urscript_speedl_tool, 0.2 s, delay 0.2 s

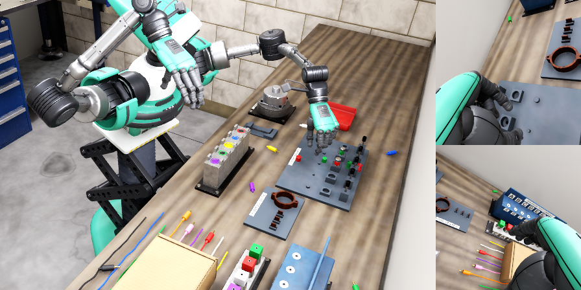R -53 505 934, 0 100 0, 78 0 -62, 96, tips 15 -12 123, 21 106 124, 4 106 125, -13 107 122, -28 104 102. L 346 745 1080, -1 100 0, -31 -1 95, 16, tips 15 -25 124, 15 -69 126, 6 -44 75, -10 -40 66, -21 -39 59. Base. Camera 1744, 4 57 82, 100 -7 0

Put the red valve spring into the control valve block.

speedl(in_tool([0.000, 0.000, 0.000, 0.00, 0.00, 0.00]), a=5) # right
rq_move(0) # right
set_thumb([0.000, 0.000, 0.000]) # right
set_index([0.000, 0.000, 0.000]) # right
set_middle([0.000, 0.000, 0.000]) # right
set_ring([0.000, 0.000, 0.000]) # right
set_little([0.000, 0.000, 0.000]) # right
speedl(in_tool([-0.233, -0.054, 0.010, 0.00, 0.01, -0.48]), a=5) # left
rq_move(215) # left
set_thumb([0.000, 0.000, 0.000]) # left
set_index([0.000, 0.000, 0.000]) # left
set_middle([0.000, 0.000, 0.000]) # left
set_ring([0.000, 0.000, 0.000]) # left
set_little([0.000, 0.000, 0.000]) # left
set_base([0.000, 0.000, 0.00])
